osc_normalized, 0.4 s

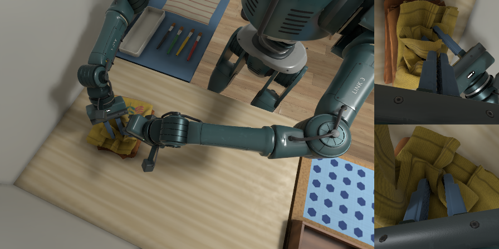R 628 -175 68, 29 39 -87, 93 -34 16, 21. L 602 -105 149, 30 -66 -69, 29 -63 73, 3. Base. Camera 631 146 684, -29 -25 -93, -68 74 1

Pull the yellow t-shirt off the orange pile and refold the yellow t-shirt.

[0.004, -0.033, 0.029, 0.119, 0.120, 0.001, 0.72, 0.000, 0.000, 0.000, 0.000, 0.000, 0.000, 1.00, 0.000, 0.000, 0.000]
